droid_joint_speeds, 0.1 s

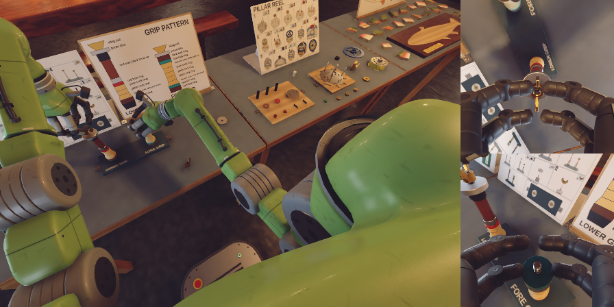R joints -6 -12 77 41 63 -75 63, 656 18 934, 56 67 -50, 77 -64 0, 8, tips 18 -15 128, 18 9 127, -18 23 130, -18 -24 130. L joints -5 44 61 9 63 -151 45, 644 153 1000, 0 1 -100, -92 38 0, 8, tips 18 12 130, 18 -11 130, -18 -12 130, -18 12 131. Torso joints 618. Base. Camera 94 -35 1451, 46 -27 -85, -51 -86 0

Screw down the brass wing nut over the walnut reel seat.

[0.00, 0.00, -0.04, -0.03, 0.01, 0.06, -0.07, 0.94, 0.000, 0.000, 0.000, 0.000, 0.000, 0.000, 0.000, 0.000, 0.000, 0.000, 0.000, 0.000, 0.02, 0.05, -0.02, -0.05, -0.01, 0.01, 1.75, 0.94, 0.000, 0.000, 0.000, 0.000, 0.000, 0.000, 0.000, 0.000, 0.000, 0.000, 0.000, 0.000, -0.010, 0.000, 0.000, 0.00]
